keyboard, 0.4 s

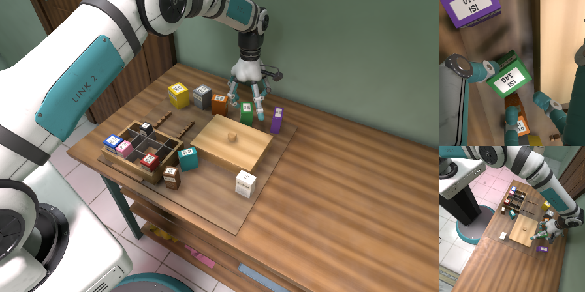R 86 577 716, 0 99 -10, -100 0 3, 60, tips 0 -38 147, 113 -37 129, 22 31 146, -23 31 147, -113 -37 129. Base. Camera 685, 0 75 67, 100 1 0

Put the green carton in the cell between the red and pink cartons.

> f24 w1 i1 q1 x14 thumb 0 7 0 middle -4 -6 0 ring 4 -5 0
